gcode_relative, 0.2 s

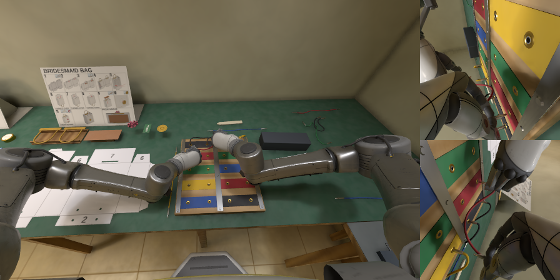R 612 -86 103, 84 -25 -48, 29 96 0, 0, tips 18 43 123, 20 58 124, 7 49 68, -11 47 60. L 567 69 56, 86 16 -49, -18 98 0, 0, tips 18 -42 123, 19 -57 124, 7 -48 68, -11 -46 60. Base. Head -2 49. Camera 134 -3 628, 66 -3 -75, -4 -100 0

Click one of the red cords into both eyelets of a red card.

T2 G91 G1 X0.1 Y-0.4 Z-3.7
